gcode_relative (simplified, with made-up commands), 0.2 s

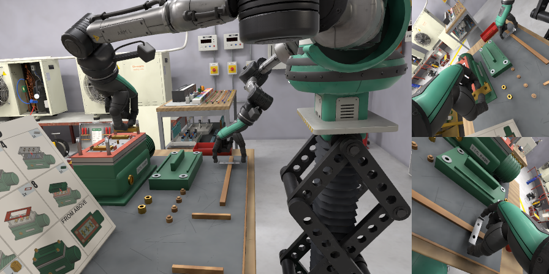R 290 -60 39, -1 -1 -100, 100 -1 -1, 52, tips 15 1 125, 15 93 125, 6 44 74, -10 41 66, -21 39 59. L 491 255 224, 7 0 -100, 0 100 0, 6, tips 18 -32 107, 18 -60 109, 7 -45 62, -10 -43 56, -22 -42 51. Base. Camera 213 852 374, 16 -95 -27, -99 -15 -6

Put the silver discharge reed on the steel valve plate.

T1 G91 G1 X0.0 Y0.0 Z0.0 A0.0 B0.0 C0.0 S47.6
T1 M100 (thumb) -0.7 4.7 0.0
T1 M100 (index) 0.0 -5.9 0.0
T2 G91 G1 X0.0 Y0.0 Z0.0 A0.0 B0.0 C0.0 S0.0
